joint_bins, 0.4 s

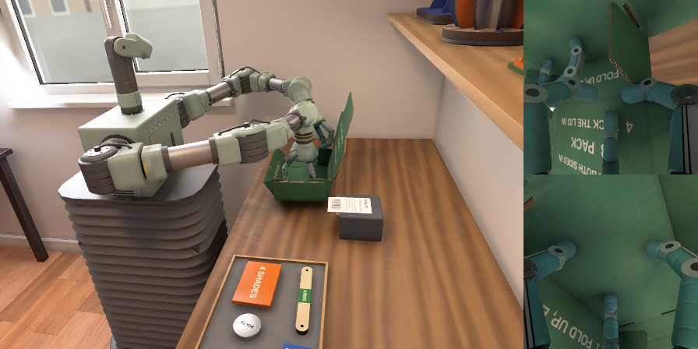R joints 93 -17 -94 54 -118 106 97, 496 177 17, -1 1 -100, -52 86 1, 90, tips 0 -53 146, 45 26 146, -46 26 146. L joints 103 63 -102 101 -92 64 101, 558 280 91, 38 -44 -81, 18 90 -41, 31, tips 0 22 131, 21 -12 133, -20 -12 133. Torso joints 243. Base. Camera 596 -934 622, -19 87 -46, 98 18 -7

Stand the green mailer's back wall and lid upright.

127 128 128 127 128 128 127 182 128 128 128 128 128 128 128 128 129 123 137 130 143 121 123 136 58 128 129 129 128 128 128 128 128 128 129 128 128 128
